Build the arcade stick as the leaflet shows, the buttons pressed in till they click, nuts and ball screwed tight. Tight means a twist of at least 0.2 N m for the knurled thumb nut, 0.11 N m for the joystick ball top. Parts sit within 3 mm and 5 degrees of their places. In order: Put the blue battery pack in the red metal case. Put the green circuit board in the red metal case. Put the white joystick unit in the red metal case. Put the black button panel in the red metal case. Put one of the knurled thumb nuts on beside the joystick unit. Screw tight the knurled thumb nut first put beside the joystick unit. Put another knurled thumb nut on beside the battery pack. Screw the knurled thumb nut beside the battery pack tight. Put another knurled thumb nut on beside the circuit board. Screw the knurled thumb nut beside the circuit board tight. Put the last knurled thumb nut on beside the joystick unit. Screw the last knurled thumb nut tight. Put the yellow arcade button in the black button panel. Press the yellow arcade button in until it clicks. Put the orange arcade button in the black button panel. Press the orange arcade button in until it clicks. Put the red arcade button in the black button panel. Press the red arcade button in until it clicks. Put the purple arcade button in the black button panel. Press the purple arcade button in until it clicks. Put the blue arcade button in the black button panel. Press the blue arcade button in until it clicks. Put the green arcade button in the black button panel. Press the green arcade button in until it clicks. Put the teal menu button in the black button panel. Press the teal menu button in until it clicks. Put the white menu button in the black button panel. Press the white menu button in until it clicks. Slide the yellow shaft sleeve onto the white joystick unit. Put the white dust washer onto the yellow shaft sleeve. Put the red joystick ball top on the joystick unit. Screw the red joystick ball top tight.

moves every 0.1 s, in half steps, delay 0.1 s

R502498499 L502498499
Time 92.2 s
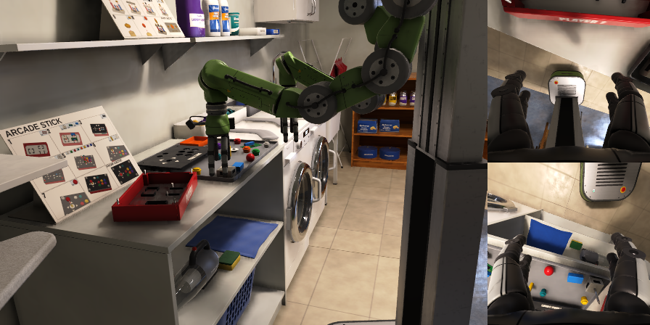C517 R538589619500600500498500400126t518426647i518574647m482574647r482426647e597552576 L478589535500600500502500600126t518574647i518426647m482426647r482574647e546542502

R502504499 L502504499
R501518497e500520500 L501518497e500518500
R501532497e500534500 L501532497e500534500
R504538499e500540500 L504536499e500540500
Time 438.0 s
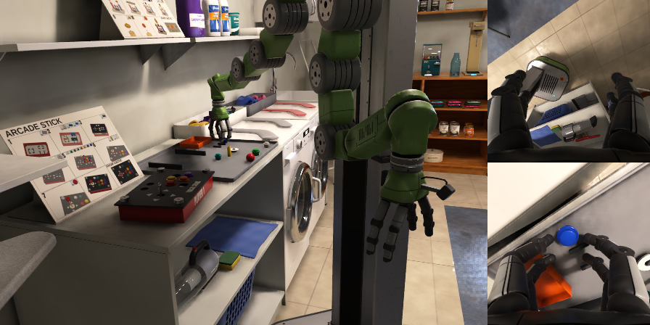C517 R468614716500600500562500421045t518470647i518530647m482530647r482469647e501530650 L574602433500600500421500438126t518574647i518426647m482426647r482574647e557568502

hold
hold
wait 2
Rt500505500i500494500m500494500r500506500
Rt500511500i500489500m500488500r500512500
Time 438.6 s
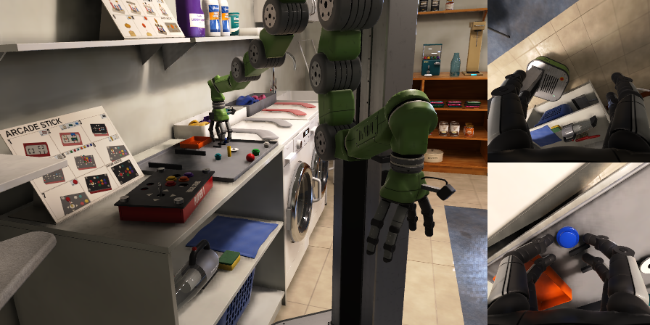C517 R467615716500600500562500421042t518471647i518529647m482529647r482471647e501530650 L574602433500600500421500438126t518574647i518426647m482426647r482574647e557568502

Rt500512500i500488500m500488500r500513500
Rt500503499i500496499m500496499r500505499
Rt500505497i500490496m500494497r500506497
Rt500509496i500484494m500489495r500511495
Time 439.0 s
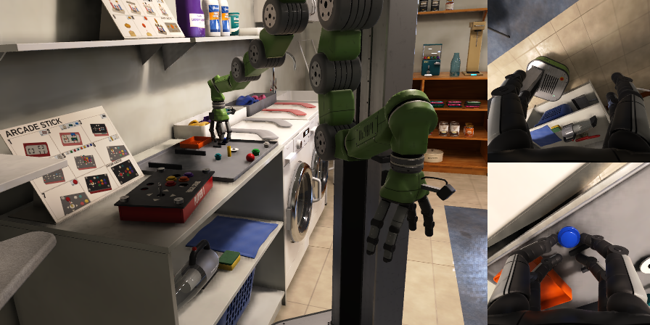C517 R467615716500600500562500421030t518477646i518522646m482518645r482483645e501530650 L574602433500600500421500438126t518574647i518426647m482426647r482574647e557568502

R499486492500502500500t500511496i500484494m500488495r500511495
R498464482500506500500t500513497i500483495m500488496r500509497
R492460452500514500500
R481472409500528500500m500498500
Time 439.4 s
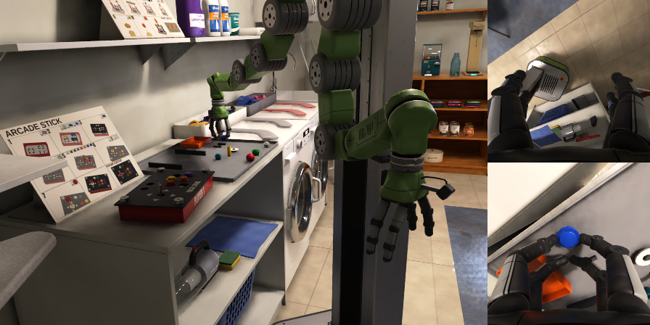C517 R466609711499600500557501418029t518478647i518522646m482507641r482493642e503535644 L574602433500600500421500438126t518574647i518426647m482426647r482574647e557568502

R474484378500536500500t500512496i500482494
R473488368499540498500
R473488368497540499500
R472490370497540499500
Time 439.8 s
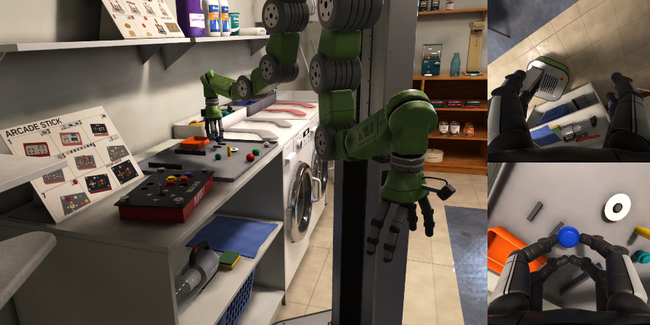C517 R461606684500600502532502405029t518478647i518523647m482507642r482493642e507547622 L574602433500600500421500438126t518574647i518426647m482426647r482574647e557568502

R472490370497542499500
R473490368496542499500
R473490368496540501500
R473490368498540501500
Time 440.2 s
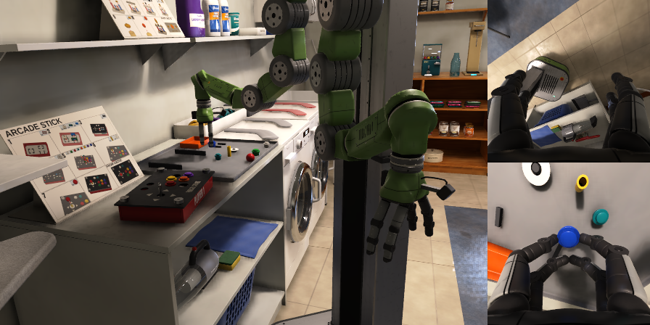C517 R455604656499600501502501400029t518478647i518523647m482507642r482493642e512553605 L574602433500600500421500438126t518574647i518426647m482426647r482574647e557568502

R473490368497540499500
R471490368497540499500
R472490370496542501500
R472490370496542501500
